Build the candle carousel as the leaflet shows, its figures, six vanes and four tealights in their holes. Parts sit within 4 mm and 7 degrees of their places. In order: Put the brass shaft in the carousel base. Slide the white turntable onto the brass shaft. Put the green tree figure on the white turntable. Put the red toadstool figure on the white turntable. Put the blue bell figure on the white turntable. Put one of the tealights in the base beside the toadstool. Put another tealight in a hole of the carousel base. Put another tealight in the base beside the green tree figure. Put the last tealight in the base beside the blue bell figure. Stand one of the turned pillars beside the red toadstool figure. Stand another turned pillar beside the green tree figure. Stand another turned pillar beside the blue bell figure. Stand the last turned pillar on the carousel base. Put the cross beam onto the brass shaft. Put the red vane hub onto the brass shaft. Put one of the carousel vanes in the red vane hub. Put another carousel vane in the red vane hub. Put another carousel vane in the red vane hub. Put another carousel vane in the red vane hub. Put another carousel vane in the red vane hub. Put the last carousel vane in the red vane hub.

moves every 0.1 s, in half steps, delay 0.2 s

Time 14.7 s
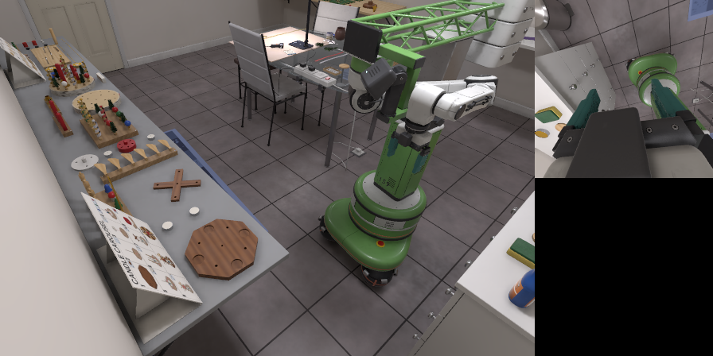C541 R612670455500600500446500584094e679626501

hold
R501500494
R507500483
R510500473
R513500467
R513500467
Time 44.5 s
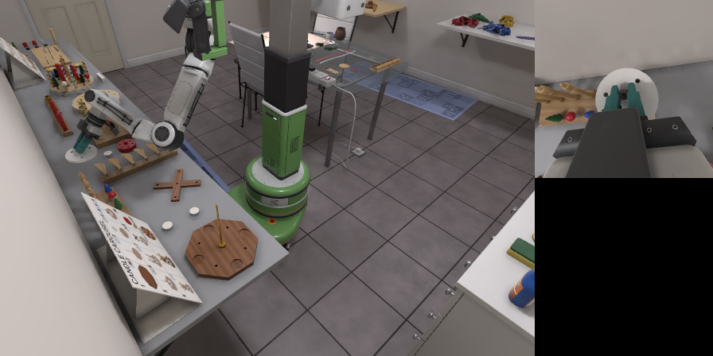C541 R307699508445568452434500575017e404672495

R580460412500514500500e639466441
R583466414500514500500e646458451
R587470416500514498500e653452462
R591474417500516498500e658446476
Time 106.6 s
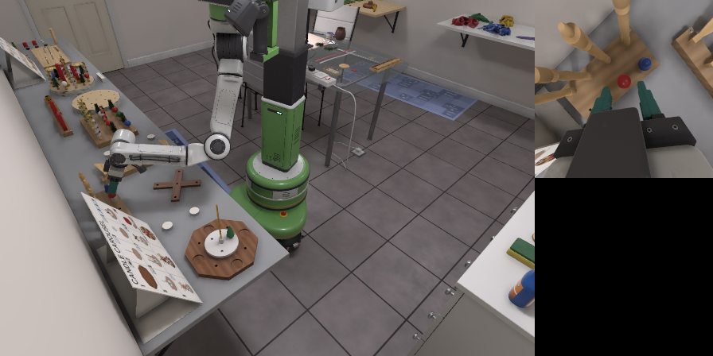C541 R345725479459591493483500599048e449679487

R480544496500500500460
R484532495500500500460
R490520497500500500460
hold
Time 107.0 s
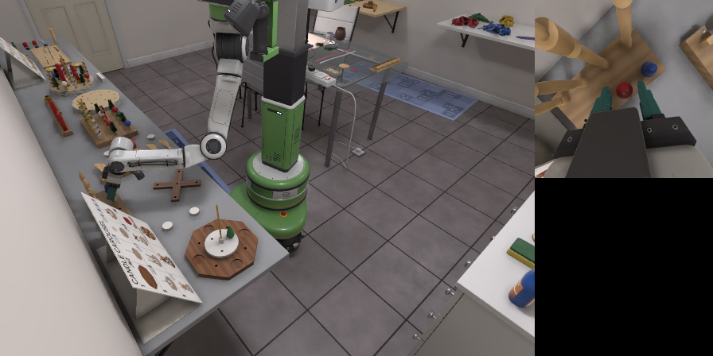C541 R342733478459591493483500599048e446679488

R496506498500500500460
hold
hold
hold
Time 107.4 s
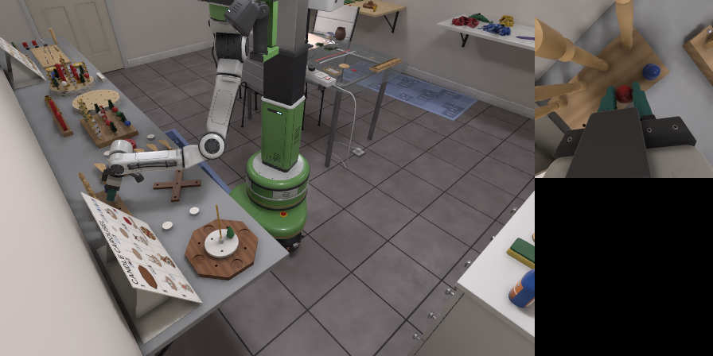C541 R341735478459591493483500599030e445679489

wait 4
R496506500
hold
hold
R496506498
hold
hold
R496502498
R496498498
R502488496
R509482493500496500500e533502493
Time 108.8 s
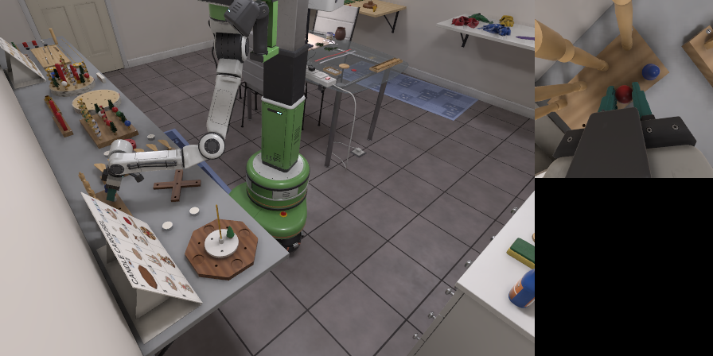C541 R341734478459591493483500599030e445679489

R525474486500486500500
R544470478500476500500
R571470465500462500500
R594474455502450498500
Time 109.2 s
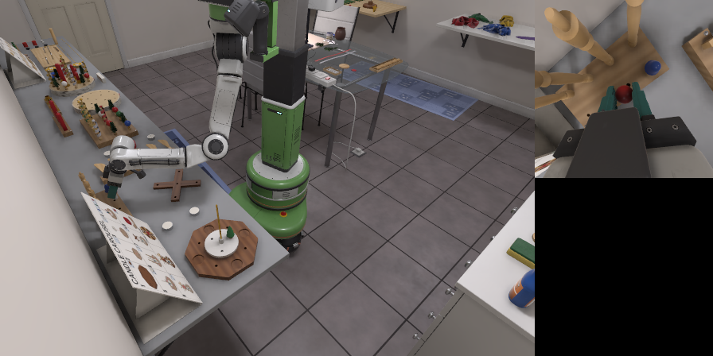C541 R345729476459591490476500597030e448679488

R610482446502438498500e589536548
R619490441500430498500e584534559
R623498437500428498500e576534565
R623506437500428498500e562530569
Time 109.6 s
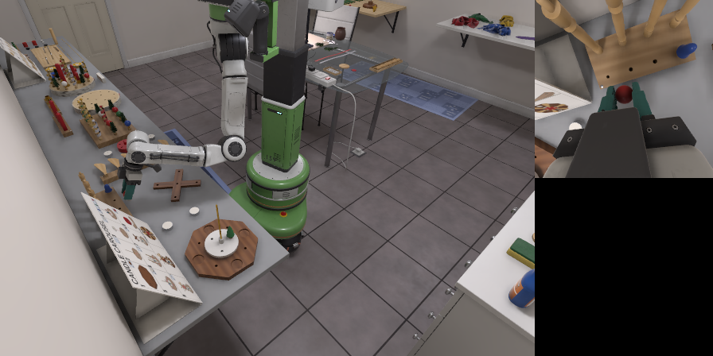C541 R366723466465591476441499581030e462685494

R623512437500428498500e554524563
R623512437500430498500
R623512435500436498500
R623510435500440498500
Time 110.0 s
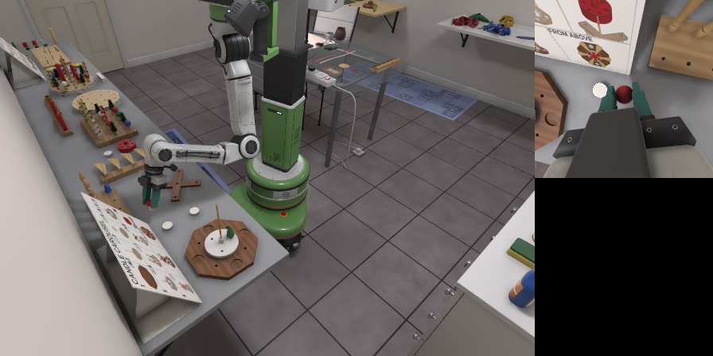C541 R393723453482591462409499541030e474691507

R623506435502446498500
R623500435502454498500
R621496437500466498500e549490506
R615494439500476498500e554486501
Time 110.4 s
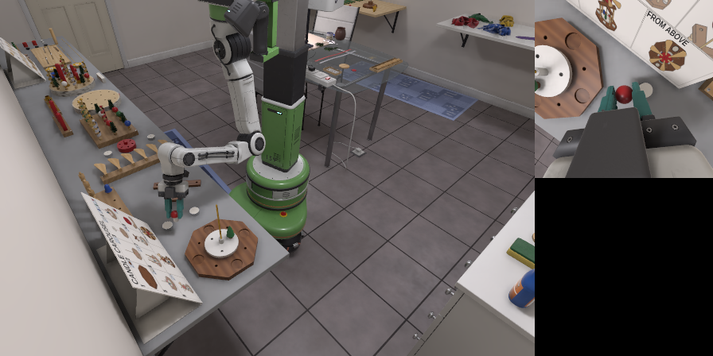C541 R419724440499591458400499501030e480693515

R601494445500486498500e550484499
R584496454500492498500e544486502
R561502466e537490505
R540508476
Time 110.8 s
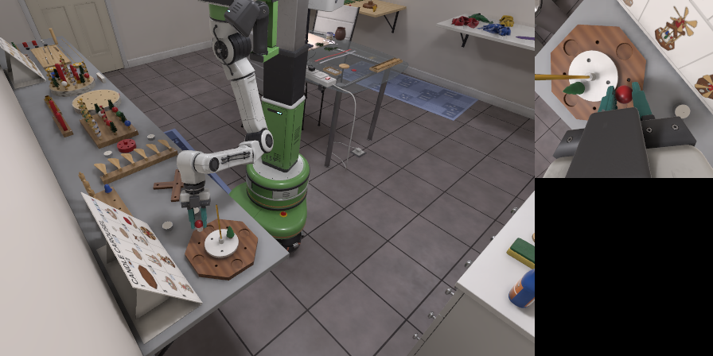C541 R443722428507591459401500485030e488691514

R519514488
R508516495
R498516498
R496512498
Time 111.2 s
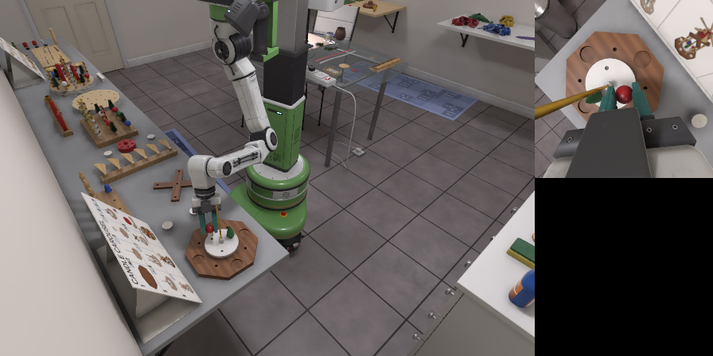C541 R451724424507591458401501484030e493689514

hold
hold
hold
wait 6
R498502498
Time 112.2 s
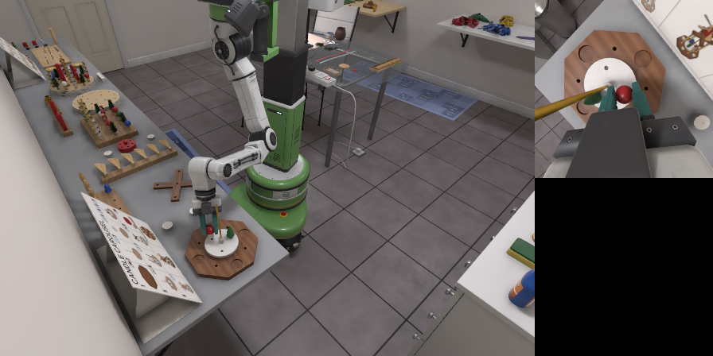C541 R451725424507591458401501484030e492690515

hold
R498502498
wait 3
R496506500500500502500
R496510502
R496514502
R498516500
R498518500
